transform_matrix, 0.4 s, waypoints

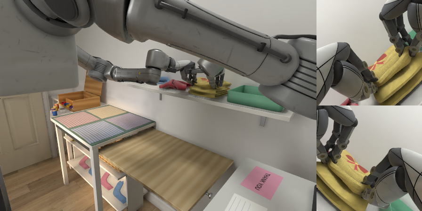R 690 -190 1163, 57 16 -81, 76 28 59, 0, tips 17 39 134, 27 54 136, 6 54 137, -11 51 131. L 685 -83 1161, 57 -12 -81, -78 23 -59, 0, tips 17 -39 134, 25 -53 135, 7 -54 136, -11 -51 132. Base. Camera -69 -563 1299, 70 66 -29, 69 -72 2
right matrix: -0.319 0.761 0.565 0.690 0.947 0.281 0.157 -0.190 -0.039 0.585 -0.810 1.163; gripper: 0.000; thumb: 0.017 0.039 0.134; index: 0.027 0.054 0.136; middle: 0.006 0.054 0.137; ring: -0.011 0.051 0.131
left matrix: -0.261 -0.776 0.574 0.685 -0.965 0.235 -0.121 -0.083 -0.041 -0.585 -0.810 1.161; gripper: 0.000; thumb: 0.017 -0.039 0.134; index: 0.025 -0.053 0.135; middle: 0.007 -0.054 0.136; ring: -0.011 -0.051 0.132
base: 0.000 0.000 0.000

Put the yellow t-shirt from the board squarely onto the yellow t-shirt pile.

right matrix: -0.319 0.763 0.562 0.691 0.947 0.282 0.155 -0.190 -0.040 0.582 -0.812 1.160; gripper: 0.022; thumb: 0.015 0.030 0.134; index: 0.025 0.073 0.136; middle: 0.006 0.069 0.134; ring: -0.012 0.073 0.132
left matrix: -0.261 -0.779 0.570 0.686 -0.965 0.235 -0.120 -0.083 -0.041 -0.581 -0.813 1.159; gripper: 0.022; thumb: 0.015 -0.029 0.134; index: 0.026 -0.071 0.135; middle: 0.006 -0.069 0.135; ring: -0.011 -0.073 0.132
